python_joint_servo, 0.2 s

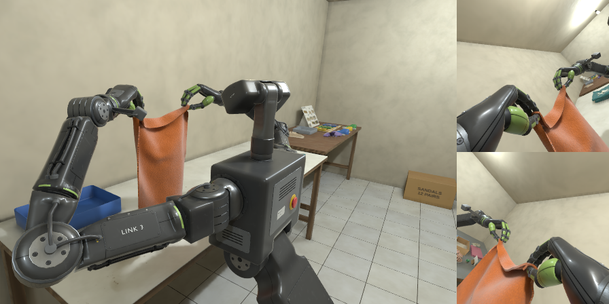R joints 106 63 -57 127 97 -31 27, 355 -58 1322, 40 72 -56, 27 49 83, 0, tips 15 43 122, 21 59 125, 4 58 126, -13 52 122, -28 54 109. L joints 86 76 -37 121 130 -40 -8, 353 157 1320, 39 -72 -57, -26 51 -82, 0, tips 17 -43 122, 21 -57 125, 4 -56 125, -13 -52 122, -28 -54 110. Torso joints 376. Base. Camera -318 694 1438, 53 -81 -27, -83 -56 5
right.servo_j([1.846, 1.101, -0.997, 2.218, 1.691, -0.548, 0.469])
right.gripper.move(0.000)
right.move_thumb(0.015, 0.043, 0.122)
right.move_index(0.021, 0.059, 0.125)
right.move_middle(0.004, 0.058, 0.126)
right.move_ring(-0.013, 0.052, 0.122)
right.move_little(-0.028, 0.054, 0.109)
left.servo_j([1.506, 1.328, -0.641, 2.108, 2.270, -0.692, -0.140])
left.gripper.move(0.000)
left.move_thumb(0.017, -0.043, 0.122)
left.move_index(0.021, -0.057, 0.125)
left.move_middle(0.004, -0.056, 0.125)
left.move_ring(-0.013, -0.052, 0.122)
left.move_little(-0.028, -0.054, 0.110)
torso.move(0.376)
base.move(0.000, 0.000, 0.000)

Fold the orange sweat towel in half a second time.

right.servo_j([1.891, 1.115, -0.977, 2.254, 1.684, -0.569, 0.543])
right.move_thumb(0.017, 0.051, 0.120)
right.move_index(0.021, 0.051, 0.123)
right.move_middle(0.005, 0.053, 0.123)
left.servo_j([1.552, 1.370, -0.640, 2.143, 2.299, -0.686, -0.096])
left.move_thumb(0.016, -0.050, 0.120)
left.move_index(0.021, -0.050, 0.123)
left.move_middle(0.004, -0.054, 0.123)
left.move_little(-0.027, -0.054, 0.110)
